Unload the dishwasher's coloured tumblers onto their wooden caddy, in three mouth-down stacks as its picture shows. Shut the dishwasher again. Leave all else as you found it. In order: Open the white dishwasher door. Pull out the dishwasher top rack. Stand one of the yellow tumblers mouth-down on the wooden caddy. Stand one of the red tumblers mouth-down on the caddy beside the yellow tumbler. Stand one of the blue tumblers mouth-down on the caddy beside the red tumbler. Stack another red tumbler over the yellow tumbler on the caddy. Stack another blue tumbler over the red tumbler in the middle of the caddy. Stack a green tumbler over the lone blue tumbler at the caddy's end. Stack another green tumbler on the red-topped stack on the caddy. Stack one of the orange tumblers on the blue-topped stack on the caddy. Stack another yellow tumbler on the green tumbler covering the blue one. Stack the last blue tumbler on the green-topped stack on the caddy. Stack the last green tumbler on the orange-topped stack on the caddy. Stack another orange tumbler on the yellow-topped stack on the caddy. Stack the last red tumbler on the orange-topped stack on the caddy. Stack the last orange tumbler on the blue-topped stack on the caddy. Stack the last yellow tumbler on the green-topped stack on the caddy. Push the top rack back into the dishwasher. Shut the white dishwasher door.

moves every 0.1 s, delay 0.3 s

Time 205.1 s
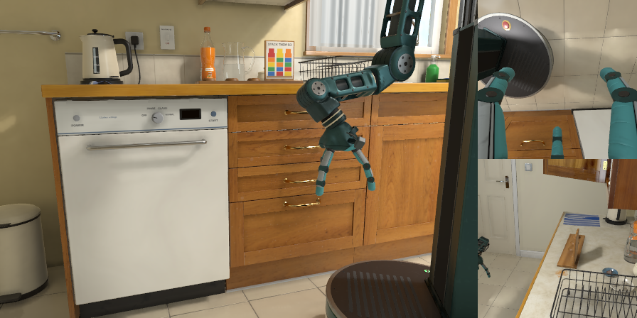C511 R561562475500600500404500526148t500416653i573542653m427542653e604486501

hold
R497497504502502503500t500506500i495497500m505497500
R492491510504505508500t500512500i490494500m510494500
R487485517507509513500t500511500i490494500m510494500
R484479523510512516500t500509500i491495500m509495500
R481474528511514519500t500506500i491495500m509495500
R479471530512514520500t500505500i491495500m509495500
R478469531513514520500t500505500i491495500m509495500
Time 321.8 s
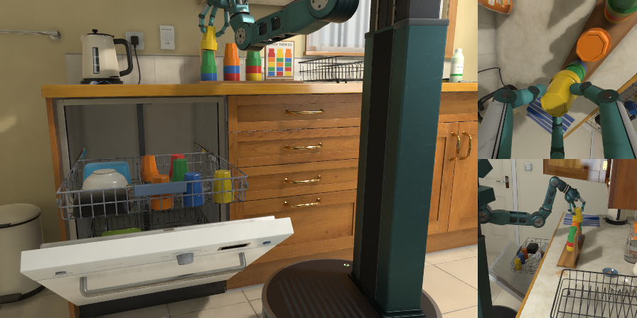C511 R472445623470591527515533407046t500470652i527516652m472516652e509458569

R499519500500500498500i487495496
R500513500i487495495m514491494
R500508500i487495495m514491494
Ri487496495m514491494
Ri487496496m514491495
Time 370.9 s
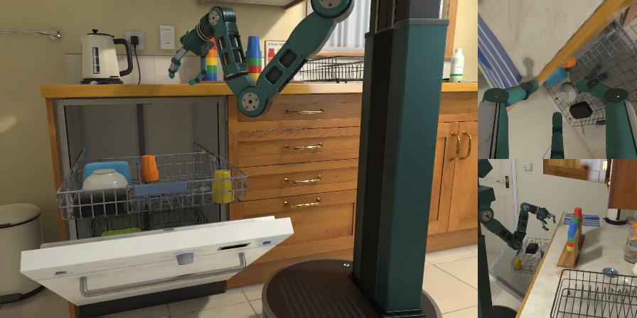C511 R449491557450583525543549424069t500457653i537522652m463521652e512512519

R477560496502501496500
R476560500502501495500
R474558506502501494500
R471554514501500494500
R469547523500499493500
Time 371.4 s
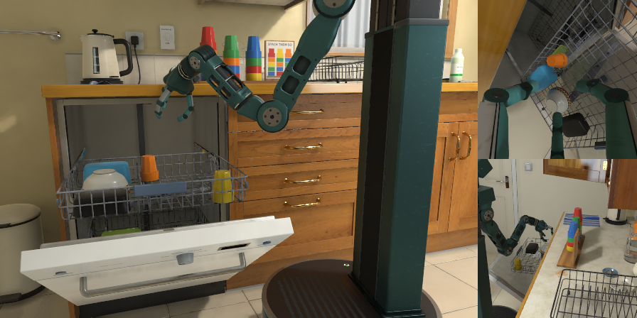C511 R438523549459586531547549427069t500457653i537522652m463521652e523520509

R468535534499498492500
R468522543499498492500
R475511543499498494500
R483505537499499497500
R492501523
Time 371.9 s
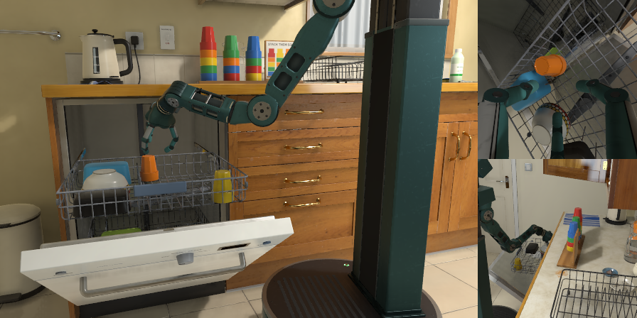C511 R424550558471590532554543428070t500457653i537522652m463521652e514515513

R497498509500500500500
hold
hold
hold
hold
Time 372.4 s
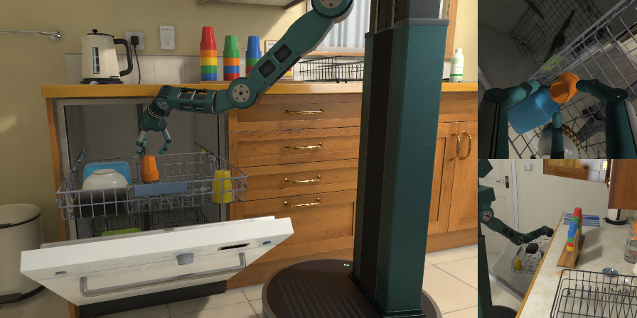C511 R416554573476592530558539429070t500457653i537522652m463521652e503504522

R500500501
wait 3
R499507501t500505500i496498501m504498501
R499515501
R499520501500500501500t500505500i496498500m504498500
R499521501t500505500i495497500m505497500
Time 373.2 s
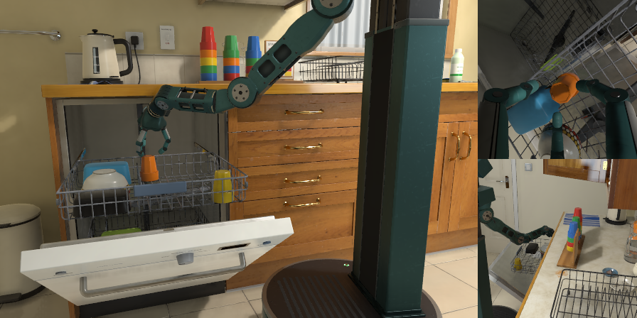C511 R416554573476592530558539429070t500457653i537522652m463521652e503504522

R500518500t500505500i495497500m505497500
R500514500t500505500
Rt500505500i495497500m505497500
R500502500t500505500i495497500m505497500
Rt500503499i495497499m504497499
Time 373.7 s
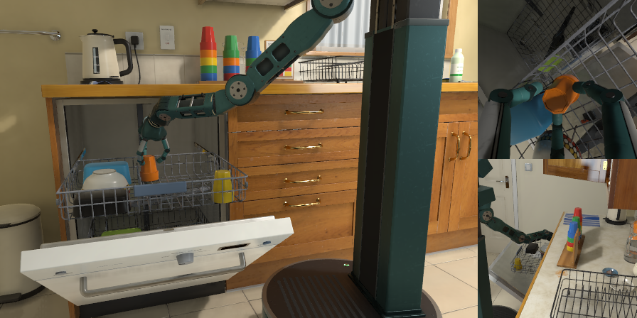C511 R416563574475592530558539429055t500464653i531518653m469518653e501502523

Rt500507497i490495496m510495496
Rt500511496i485492494m515492494
Rt500511496
hold
R500499500
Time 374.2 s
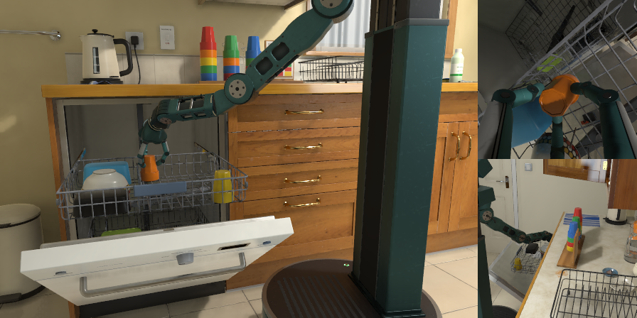C511 R416565574475592530558539429049t500468652i529517653m472516653e501501523

R500493500
R500486500
R500478500
R503475497500501501500
R512483487500504503500
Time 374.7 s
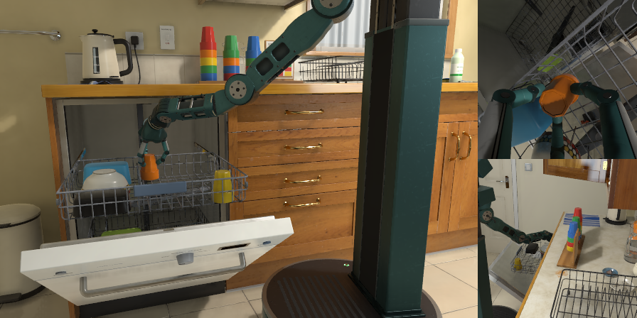C511 R416563574475592530558539429048t500469652i528516652m472516652e501501523

R523492476501507504500
R532487468502511504500
R537474466502514503500
R538462470502514501500
R537454475501513499500
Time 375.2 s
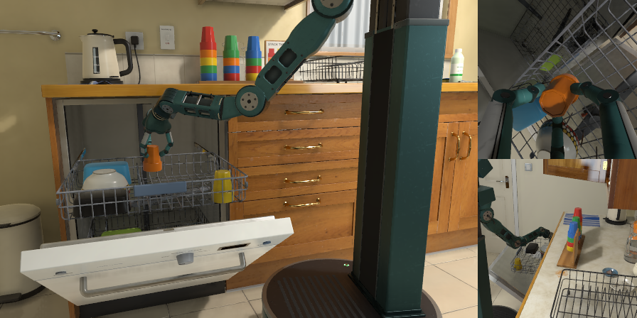C511 R422554567473591533551542425048t500469652i528516652m472516652e509510518

R534449481500513498500
R532446487500512498500
R530442494501512498500
R528441499501512498500
R527440504500512499500
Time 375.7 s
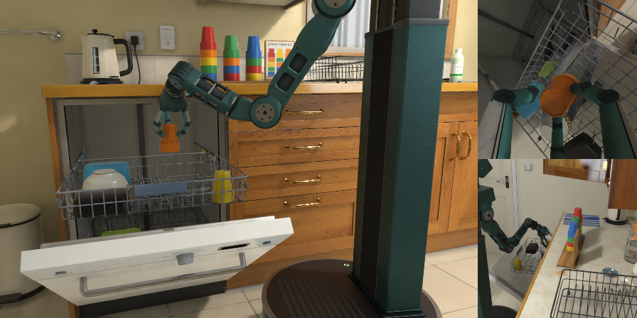C511 R442532553481589541531545416048t500469652i528516652m472516652e517517508

R526440507501512499500
R525439510502512499500
R525440511502512500500
R525441516503513501500
R524443522503513502500
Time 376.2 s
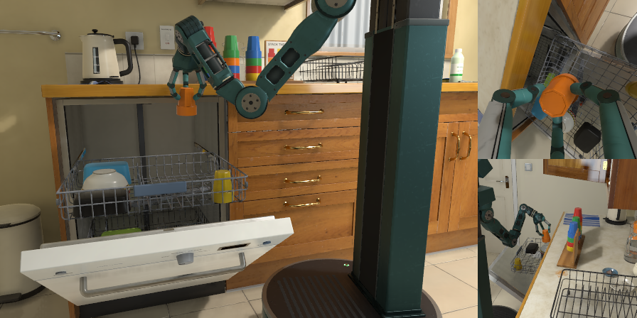C511 R457501554491589545514546412048t500469652i528516652m472516652e507510508

R522448531503513503500
R520453539503513504500
R519457545503513505500
R520459547503512506500
R521459546502511506500
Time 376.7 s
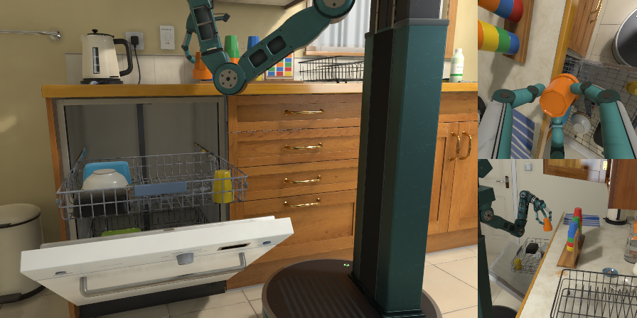C511 R469472565498587550492550413048t500469652i528516652m472516652e493494515

R523459545502510506500i485493494m515493494
R525458544502510506500
R526458542502509505500
R526456540501509502500
R526456539500509499500
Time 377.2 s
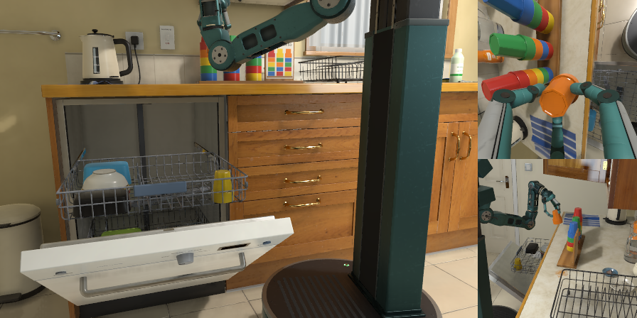C511 R481450589500585553469551419048t500469652i528516652m472516652e489476536

R528459541497509496500
R530464544495508494500
R534472547493508494500t500509497i485493494m515493494
R536480549491507496500i485493494m515493494
R535491546491506497500i485493494m515493494
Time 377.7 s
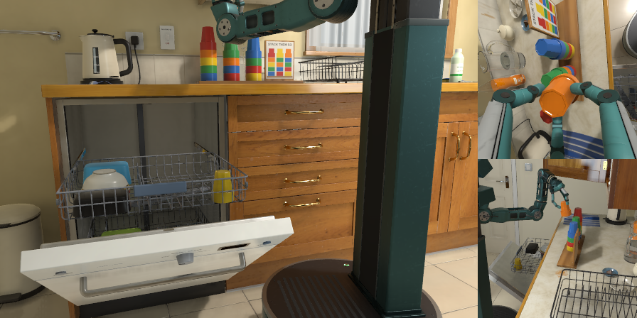C511 R496427611509586550457549424047t500469652i528516652m472516652e495453556

R530502538492505498500i485493494m515493494
R519515525495504499500i485493494m515493494
R509522513498502499500i485493494m515493494
R502517504i485493495m515493495
R500507501i485493495m515493494
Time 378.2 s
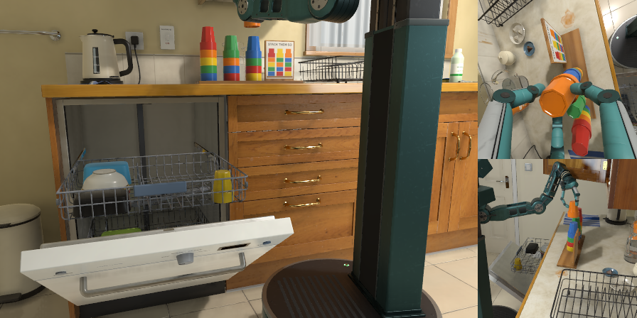C511 R515422633520592534450539423048t500468652i528516652m472516652e512433571

Ri485493495m515493494
Ri485493494m515493494
Ri485493494m515493494
Ri485493495m515493495
R499500499i485493495m515493495
